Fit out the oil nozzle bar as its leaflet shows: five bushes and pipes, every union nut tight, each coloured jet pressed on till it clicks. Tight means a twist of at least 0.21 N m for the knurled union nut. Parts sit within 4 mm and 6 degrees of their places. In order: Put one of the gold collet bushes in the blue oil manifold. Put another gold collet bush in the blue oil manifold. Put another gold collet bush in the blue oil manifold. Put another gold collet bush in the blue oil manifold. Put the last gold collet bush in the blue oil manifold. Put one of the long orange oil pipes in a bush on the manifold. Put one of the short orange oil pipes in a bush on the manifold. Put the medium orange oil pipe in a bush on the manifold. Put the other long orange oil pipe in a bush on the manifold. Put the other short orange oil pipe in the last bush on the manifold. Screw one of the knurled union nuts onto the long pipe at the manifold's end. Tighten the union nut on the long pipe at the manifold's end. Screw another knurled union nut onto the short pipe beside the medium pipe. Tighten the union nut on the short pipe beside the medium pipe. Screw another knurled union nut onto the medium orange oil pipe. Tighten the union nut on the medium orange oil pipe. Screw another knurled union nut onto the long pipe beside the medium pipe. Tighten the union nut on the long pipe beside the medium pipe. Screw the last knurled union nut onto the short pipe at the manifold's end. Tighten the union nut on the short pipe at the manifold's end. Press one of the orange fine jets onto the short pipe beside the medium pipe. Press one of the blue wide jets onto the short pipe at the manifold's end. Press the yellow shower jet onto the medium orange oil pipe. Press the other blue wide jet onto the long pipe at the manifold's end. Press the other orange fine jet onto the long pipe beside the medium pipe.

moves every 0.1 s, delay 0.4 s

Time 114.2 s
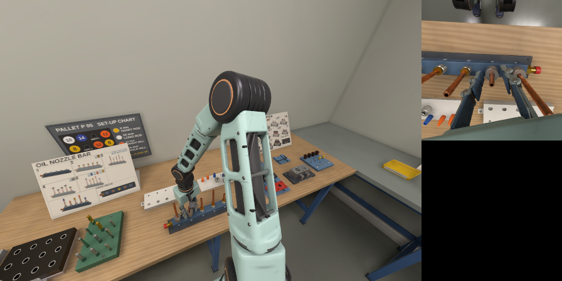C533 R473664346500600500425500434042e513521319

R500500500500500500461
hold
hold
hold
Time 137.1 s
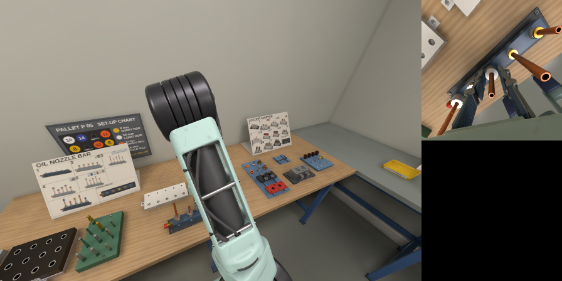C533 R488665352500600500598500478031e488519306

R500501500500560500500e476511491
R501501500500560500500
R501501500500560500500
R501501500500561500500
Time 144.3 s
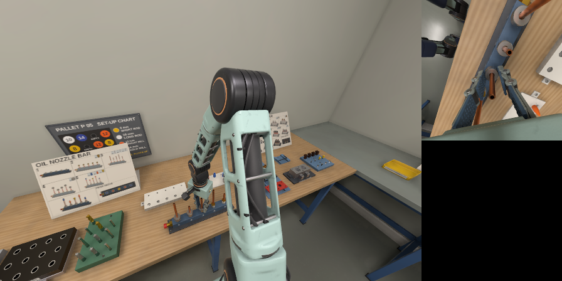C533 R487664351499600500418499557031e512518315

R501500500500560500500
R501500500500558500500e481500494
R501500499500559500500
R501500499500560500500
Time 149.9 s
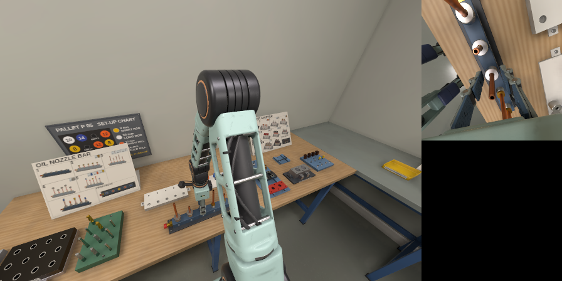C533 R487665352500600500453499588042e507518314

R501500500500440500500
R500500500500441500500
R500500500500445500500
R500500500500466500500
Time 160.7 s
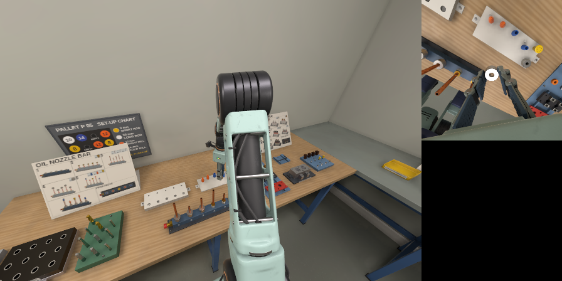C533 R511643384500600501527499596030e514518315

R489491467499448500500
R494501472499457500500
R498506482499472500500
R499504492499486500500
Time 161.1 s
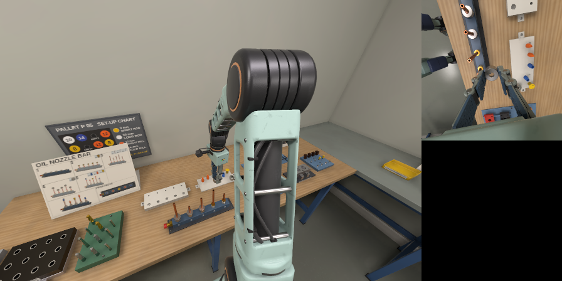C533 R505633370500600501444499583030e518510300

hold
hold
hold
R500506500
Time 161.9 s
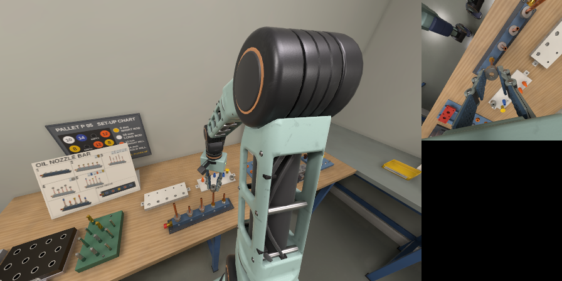C533 R502632357500600500405500531030e518507291

R500508500501499500500
R500516500501495500500
R500526499500490500500
R500531500500487500500e497509523
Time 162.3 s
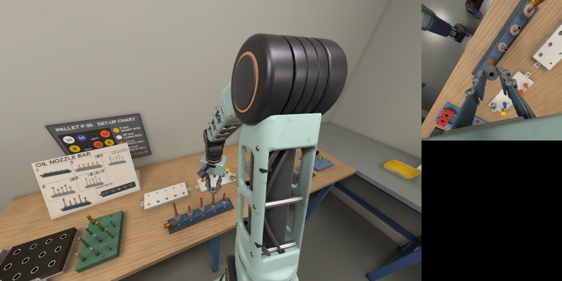C533 R502637357500600500405500531030e518508295

R500530500500487500500
R500530500500487500500
R501529500501487500500
R501524499501487500500
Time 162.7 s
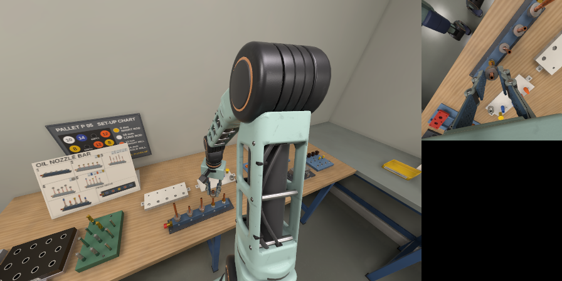C533 R502645357500600500403500524030e518510300

R500516499500488500500e507508515
R500511500500488500500e511507512
R500508501500488500500e512506509
R500505500500492500500e509504506
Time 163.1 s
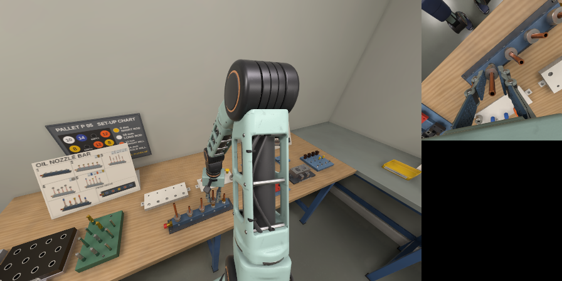C533 R502658357500600500400500504030e518515311

R500504499e505502504
hold
hold
R500503499500525500500
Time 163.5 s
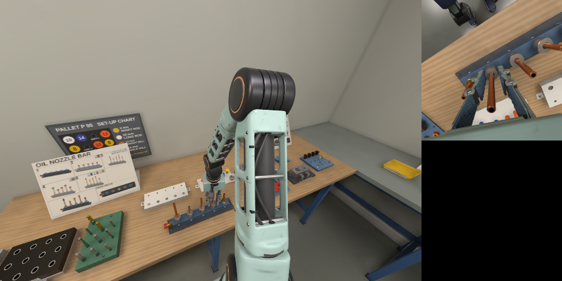C533 R502664357500600500401500485030e521519316

R500502499500550500500
R500502499500559500500
R500502499500560501500
R500502499500560501500
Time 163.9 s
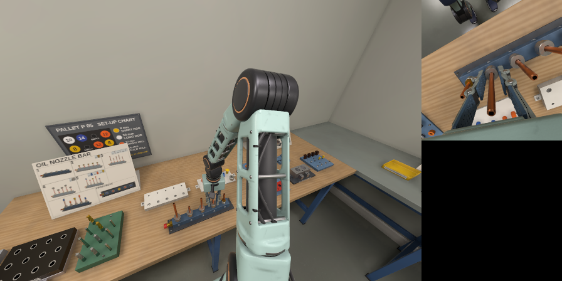C533 R502664358500600500402500483030e523519317

R499502499500560500500
R499502500499560500500e478501497
R499502500499560501500
R499502500500561500500
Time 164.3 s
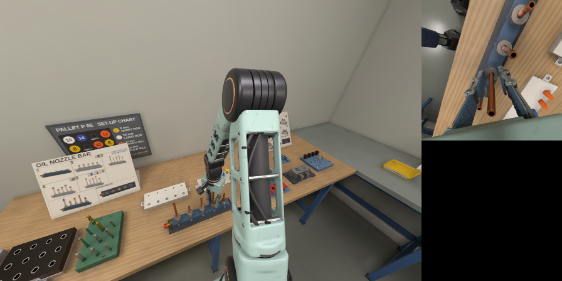C533 R502664358499600501426499567030e515518315

R499501500500561500500
R500501500500561500500
R500501500500561500500
R500501500500561500500
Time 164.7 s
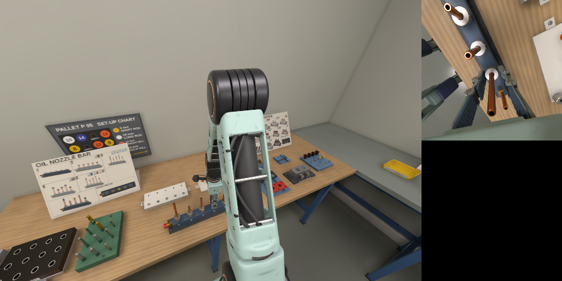C533 R502664358499600500493500600030e509518314

R500501500500560500500e478505498
R500501500500560501500
R500501500500560501500
R500501500500560501500
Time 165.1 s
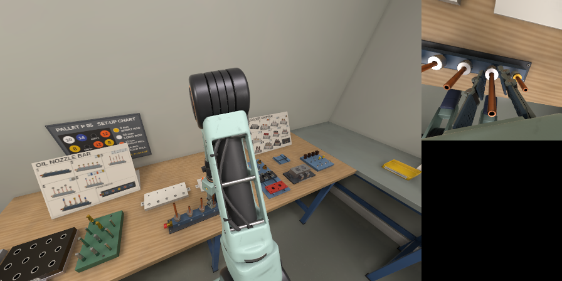C533 R502664357500600501574500567030e501518312

R500501500500561500500e476508497
R501501500500562501500
R501501500500560501500
R501501500500561500500
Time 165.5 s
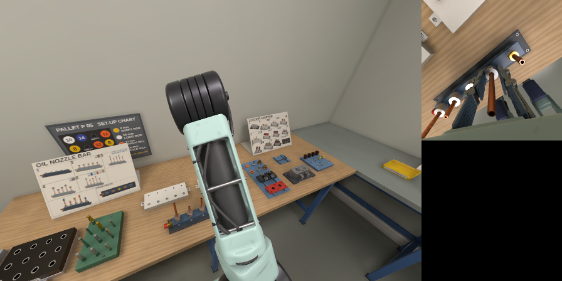C533 R502664357500600501599500485030e493520311

R501501500500561500500e473513495
R501501500500562500500
R501501499500561500500
R501500499500560500500
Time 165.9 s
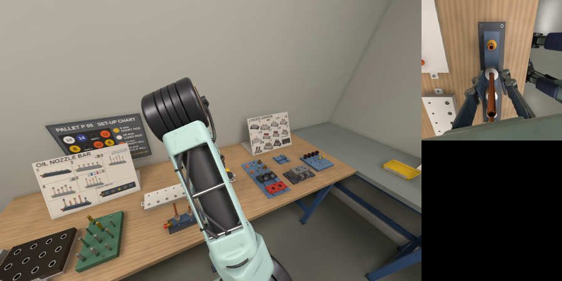C533 R502665357500600500550500414030e484523309

R501500499499561500500
R501500499499560500500e474520495
R501500499499561500500
R500500499499561500500
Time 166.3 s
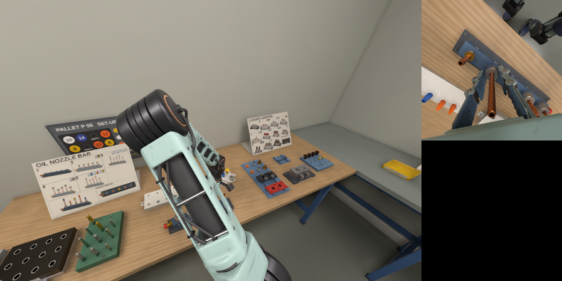C533 R502665357499600501464500407030e474528307

R500500499499557500500
R500500499499536500500
R500500499499513500500
hold
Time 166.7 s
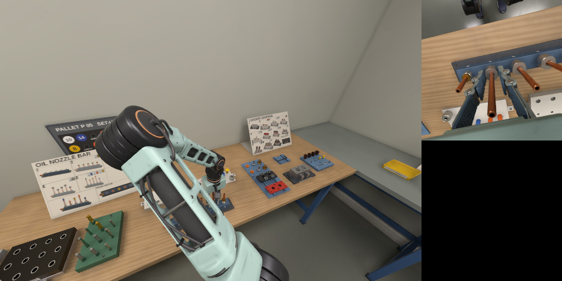C533 R502664357500600501405500469030e464535305

R500500499500501500500
hold
hold
R500500499500500500512
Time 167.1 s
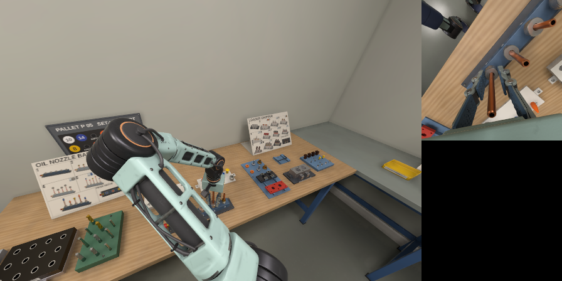C533 R502664357500600500403500523030e459539304

hold
hold
hold
R500500501500497500500
R500500501500477500500
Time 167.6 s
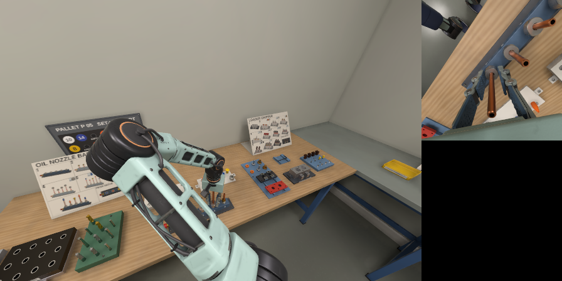C533 R502664357500600500403500523033e459539304

R500499501500455500500e513488504
R500499500500445500500
R500500500500444500500
R500500500500444500500
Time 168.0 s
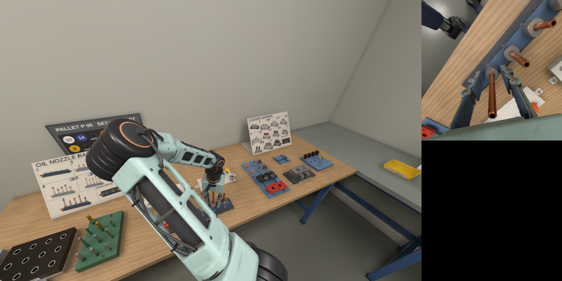C533 R502664357500600500402500521042e459539304

R500500500500443500500
R500500500500443500500e519487503
R500500500500444500500
R500500500500444500500
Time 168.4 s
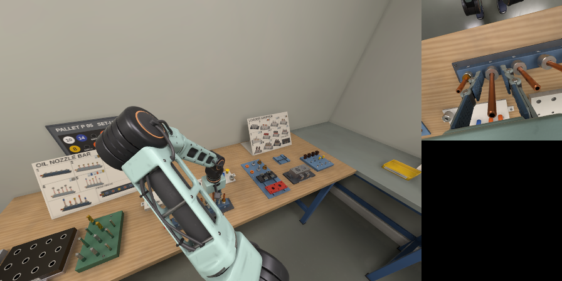C533 R502665357500600500414500450042e466533306

R500499500500444500500
R500499500500444500500
R500500500500444500500
R500500500500444500500
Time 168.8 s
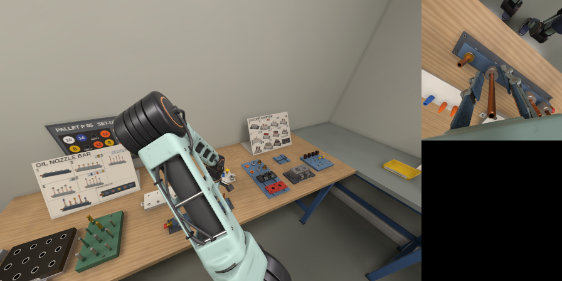C533 R502665357500600500481500402042e475528308

R500500500500444500500
R500500500500443500500e517495503
R500500500500444500500
R499500500500445500500
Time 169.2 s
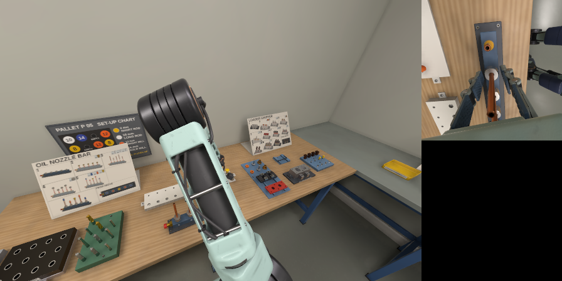C533 R502664357500600500561500421042e485523310

R500500500500444500500
R500500500500444500500
R500499500500444500500
R500499500500444500500
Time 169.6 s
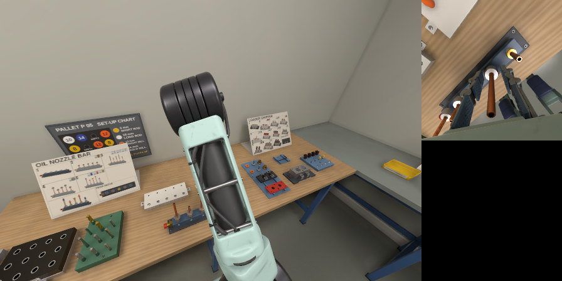C533 R502664357500600500600500494042e493520311

R500500500500444500500
R500500500500444500500
R500500500500443500500
R500500500500444500500
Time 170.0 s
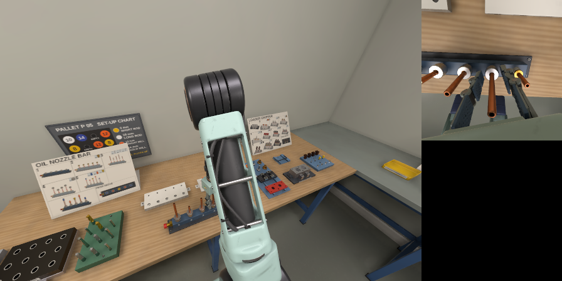C533 R502664357500600500570500571042e501518312

R500500500500443500500e513500503
R500500500500445500500
R500500500500444500500
R501500500500444500500
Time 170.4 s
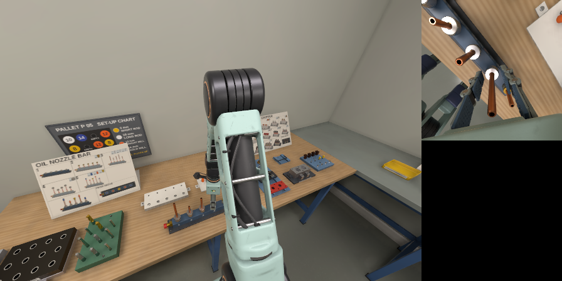C533 R502664357500600500494500600042e509518314

R500500500500445500500
R500501499500444500500
R500501499500447500500e525504505
R500500500500468500500
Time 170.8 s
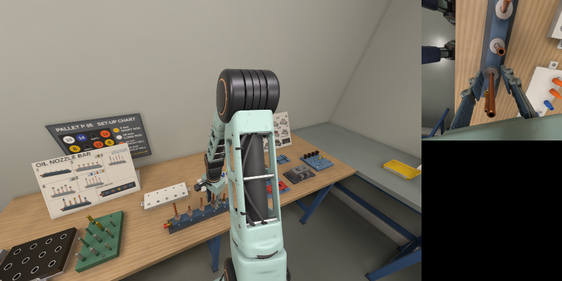C533 R502664357500600500420500561042e515518315

R500500501500488501500
hold
R500500500500501500500
hold
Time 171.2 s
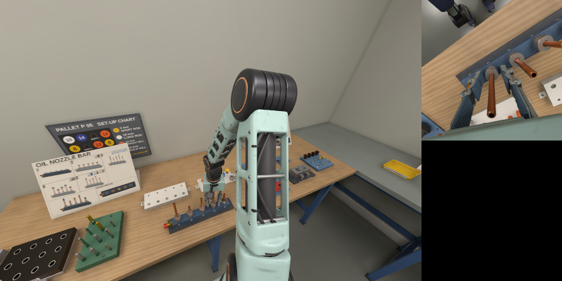C533 R502664357500600500401500483042e524519317

hold
R500500500500500500460
R500500500500500500460
R500500500500500500460
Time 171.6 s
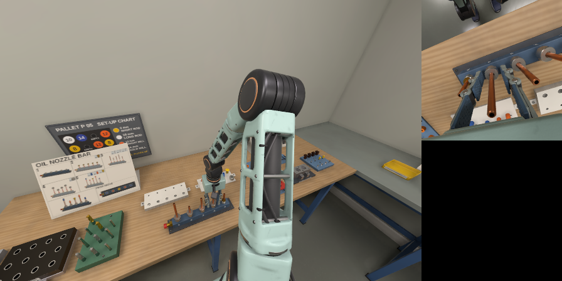C533 R502664357499600500404499473042e526520317

R500500500500500500466
hold
hold
R500500500500504500500
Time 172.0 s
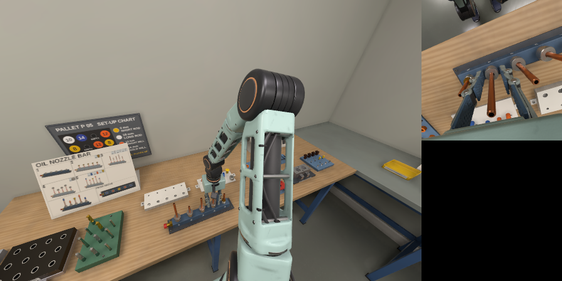C533 R502664357500600500404500473034e526519317

R500500500500525500500
R500500500500547500500
R500500500500558500500
R500500500500559500500
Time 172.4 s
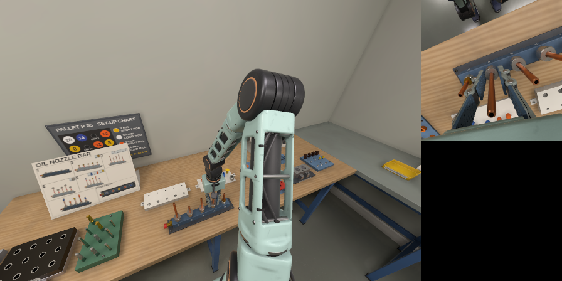C533 R502664357500600500404500473030e526519317

R500500500500559500500
R500500500500559500500
R500500500500559500500
R500500500500559500500
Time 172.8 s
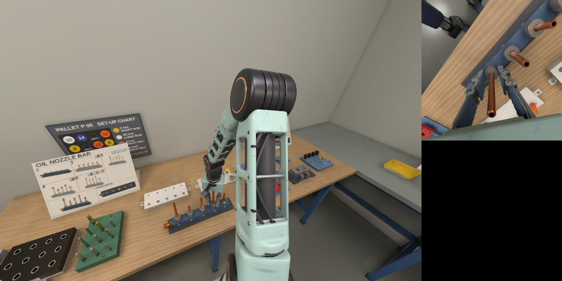C533 R502664357500600500405500531030e521519316

R500500500500560500500
R500500500500560500500
R500500500500559500500e480501496
R500500500500559500500
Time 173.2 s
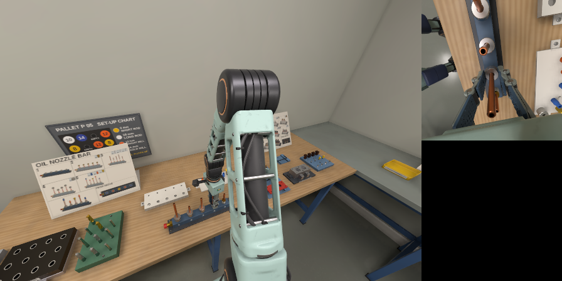C533 R502664357500600500464500593030e513518315

R500500500500559500500
R500500500500559500500
R500500500500559500500
R500500500500560500500
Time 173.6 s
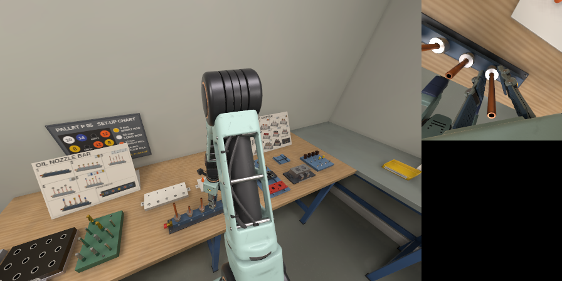C533 R502664357500600500550500587030e506518314

R500500500500560500500e478504496
R500500500500559500500
R500500500500559500500
R500500500500560500500
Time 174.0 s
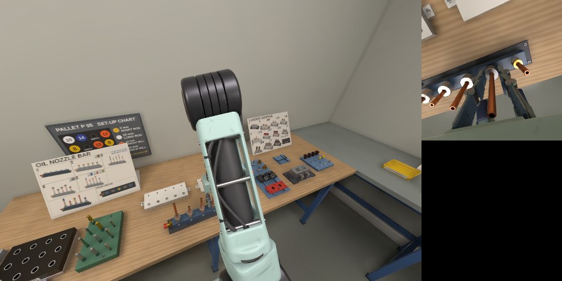C533 R502664357500600500599500516030e498519312

R500500500500559500500
R500500500500559500500
R500500500500559500500e474511495
R500500500500559500500
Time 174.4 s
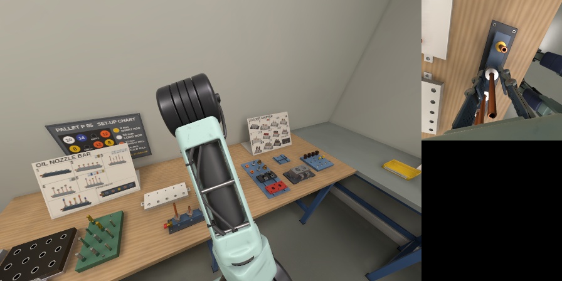C533 R502665357500600500574500433030e489521311

R500500500500560499500
R500500500500560499500
R500500500500559500500
R500500500500559500500
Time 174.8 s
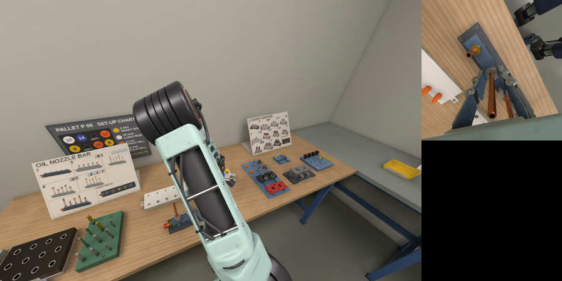C533 R502665357499600500495500400030e480525309

R500500500500559500500
R500500500500555500500e479518496
R500500500500534500500
hold
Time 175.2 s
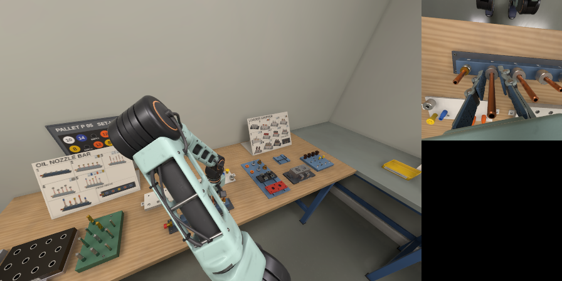C533 R502665357500600500418500442030e470531307

hold
R500500500500500500500
hold
R500500500500500500512
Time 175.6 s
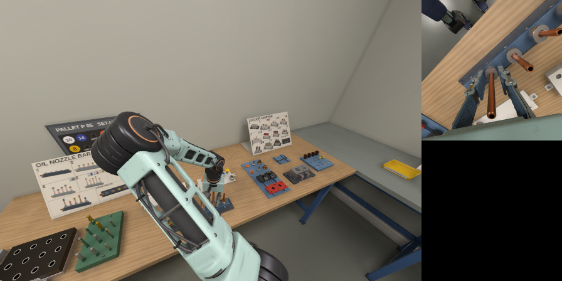C533 R502665357500600500401500512030e462537305

hold
hold
hold
R500500500500496500500
R500500500500477500500
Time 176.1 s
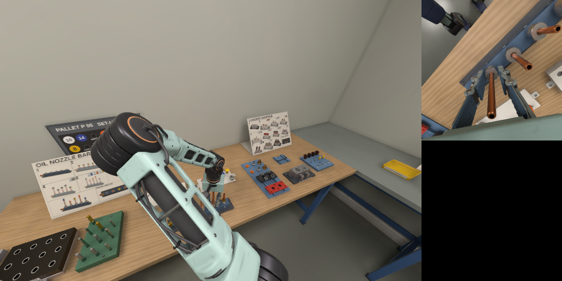C533 R502665357500600500401500514033e461537305

R501500500500456500500
R501500500500446500500
R500500500500443500500
R500500500500443500500e518488504
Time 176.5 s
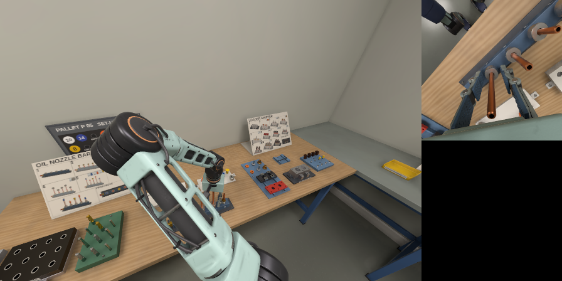C533 R502665357500600500401500511042e462537305

R500500500500444500500
R500500500500444500500
R500499500500443500500
R500499500500444500500
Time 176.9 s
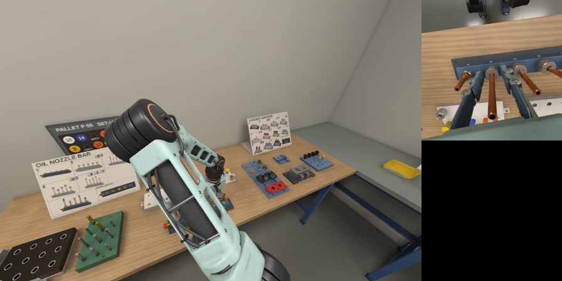C533 R502665357500600500419500441042e470530307

R500500500500444500500
R500500500500444500500
R500500500500444500500
R500500500500444500500
